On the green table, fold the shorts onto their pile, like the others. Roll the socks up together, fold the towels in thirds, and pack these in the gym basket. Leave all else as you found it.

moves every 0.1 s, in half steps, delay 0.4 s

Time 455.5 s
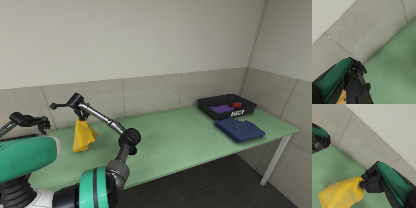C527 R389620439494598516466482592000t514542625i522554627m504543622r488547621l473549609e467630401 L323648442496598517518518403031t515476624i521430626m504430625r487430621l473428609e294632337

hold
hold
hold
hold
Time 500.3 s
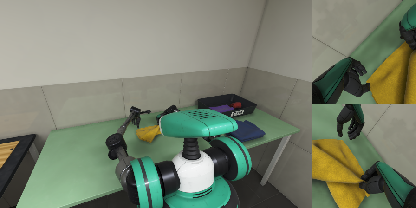C527 R512686516500600500425500567000t515538626i521552626m502551626r487547622l473549609e592655446 L464681506501600497515497401030t515475624i521431625m504430625r487430622l472428609e448639401

R516468464500508500500
R519478458500510500500
R517482456498510500500
R517486454498510500500
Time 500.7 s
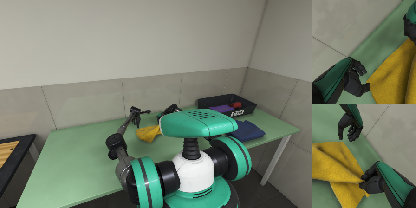C527 R513681513500600500427500569000t515538626i521552626m502551626r487547622l473549609e595654446 L464681506501600497515497401030t515475624i521431625m504430625r487430622l472428609e448639401

R517490454498510500500e533500493
R519498452498510498500
R519504454496510497500
R517512454496508497500
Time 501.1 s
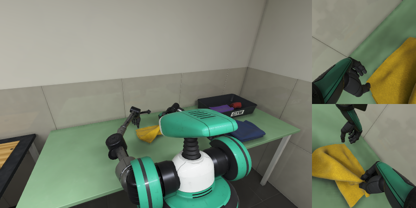C527 R516676505499600500432499573000t515538625i521552626m502551626r487547622l473549609e601655445 L464681506501600497515497401030t515475624i521431625m504430625r487430622l472428609e448639401

R515516456496508497500
R515520458496508497500
R514522460496510497500
R514526460495510495500
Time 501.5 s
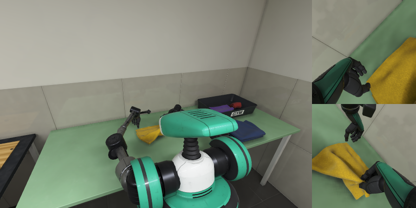C527 R520675496500600499437501578000t515538625i521552626m502551626r487547622l473549609e608656444 L464681506501600497515497401030t515475624i521431625m504430625r487430622l472428609e448639401

R512528463495510495500
R510522473494508497500
R504514484
R501506492
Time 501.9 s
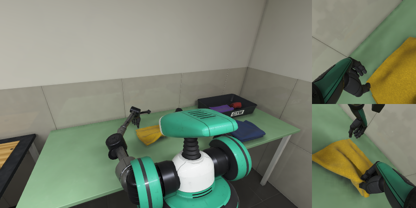C527 R523679487501600498442503582000t515538625i521552626m502551626r487547622l473549609e612658441 L464681506501600497515497401030t515475624i521431625m504430625r487430622l472428609e448639401

R501502496498500498500
hold
hold
hold
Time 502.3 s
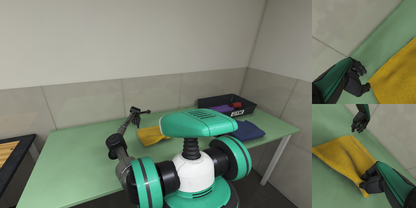C527 R525684481503600494447506584000t514538625i521552626m502551626r487547622l473549609e614660440 L464681506501600497515497401030t515475624i521431625m504430625r487430622l472428609e448639401

Rt505535482i498480491m503492495r500503500l499502500
Rt502513494i499498498m501506499r499514502l497514502
Rt500485499i500519500m500520500r499525502l498526501
Rt500475500i500523500m500524501r500523500l501527499
Rt501472500i500521499m501518500r501514499
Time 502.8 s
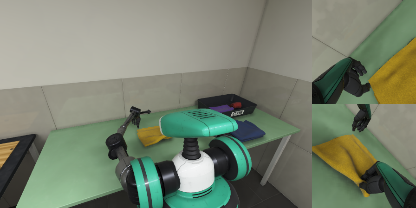C527 R525684481504600494447507584000t514538625i521552626m502551626r487547622l473549609e614660440 L464681506501600497515497401030t515475624i521431625m504430625r487430622l472428609e448639401

Rt500486500i500512499m501510500r501509498l502508499
Rt500497499m500504499r500506499
Rl500501500
Rr500502500
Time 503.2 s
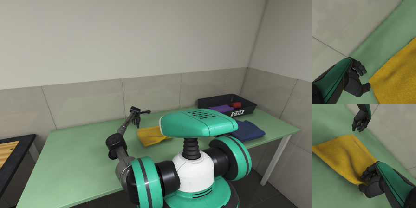C527 R525684481504600494447508584027t515527625i521568626m503569626r487570623l471574611e614660440 L464681506501600497515497401030t515475624i521431625m504430625r487430622l472428609e448639401

hold
hold
R500500498
R501500494
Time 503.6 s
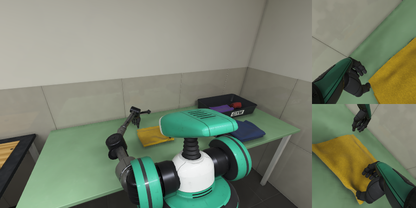C527 R525684481504600494447508584050t515514624i521580625m504579625r487579622l472581610e614660440 L464681506501600497515497401030t515475624i521431625m504430625r487430622l472428609e448639401

R503500492
R503498492
R503498492
R504496490
R506492489
R506486489
